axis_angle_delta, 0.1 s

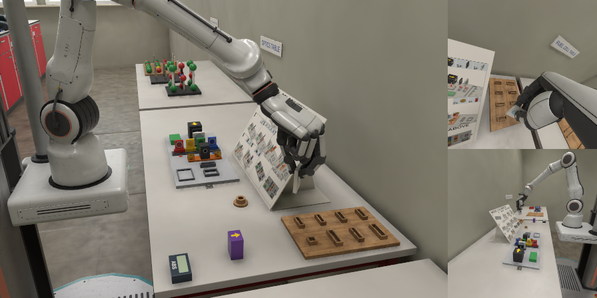R 613 -251 178, 3 0 -100, 78 -62 2, 4, tips 21 53 176, 34 77 179, 9 79 177, -14 61 79, -31 60 72. Base. Camera 245 -1022 592, 21 89 -40, 97 -23 -1

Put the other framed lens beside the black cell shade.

position: -2.6 3.5 0.1; rotation: 0.02 0.08 -1.00 6.2; gripper: 0.0; thumb: 0.2 1.8 -0.6; index: -0.2 -0.9 -0.4; middle: 0.0 -0.7 -0.3; ring: 0.0 0.0 0.0; little: 0.0 0.0 0.0
base: 0.0 0.0 0.0
